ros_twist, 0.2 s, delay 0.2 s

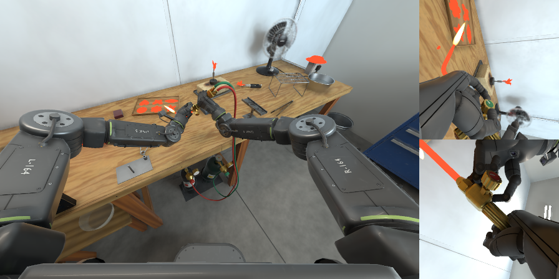R 706 28 1028, 94 8 32, -20 92 35, 0, tips 19 54 91, 17 37 54, 5 33 53, -8 31 50, -17 30 46. L 680 84 989, 64 -66 40, -74 -39 55, 6, tips 14 -26 90, 15 -52 92, 5 -37 54, -8 -34 49, -18 -33 44. Base. Head 0 49. Camera 134 1 1357, 66 0 -75, 0 -100 0

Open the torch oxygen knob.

right_twist: {linear: {x: 0.000, y: 0.000, z: 0.000}, angular: {x: 0.00, y: 0.00, z: 0.00}}
right_gripper: {position: 0.000}
right_thumb: {thumb_x: 0.000, thumb_y: 0.000, thumb_z: 0.000}
right_index: {index_x: 0.000, index_y: 0.000, index_z: 0.000}
right_middle: {middle_x: 0.000, middle_y: 0.000, middle_z: 0.000}
right_ring: {ring_x: 0.000, ring_y: 0.000, ring_z: 0.000}
right_little: {little_x: 0.000, little_y: 0.000, little_z: 0.000}
left_twist: {linear: {x: 0.006, y: -0.001, z: 0.001}, angular: {x: 0.00, y: 0.15, z: 0.09}}
left_gripper: {position: 0.000}
left_thumb: {thumb_x: 0.000, thumb_y: 0.000, thumb_z: 0.000}
left_index: {index_x: 0.000, index_y: 0.000, index_z: 0.000}
left_middle: {middle_x: 0.000, middle_y: 0.000, middle_z: 0.000}
left_ring: {ring_x: 0.000, ring_y: 0.000, ring_z: 0.000}
left_little: {little_x: 0.000, little_y: 0.000, little_z: 0.000}
cmd_vel: {linear: {x: 0.000, y: 0.000}, angular: {z: 0.00}}
head: {pan: 0.00, tilt: 0.00}
